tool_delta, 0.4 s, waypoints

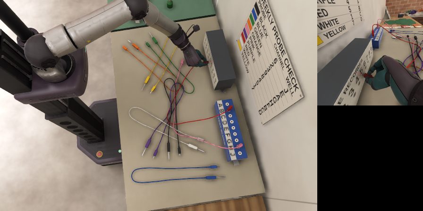R 185 1111 624, 65 75 11, 13 3 -99, 0, tips 16 38 123, 16 59 126, 6 45 63, -10 43 56, -22 42 51. Base. Camera 1168, -5 94 33, 100 5 0

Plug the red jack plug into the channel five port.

R509497507501501500500t504534482i509462478m500500500r500500500l500500500 B500500500
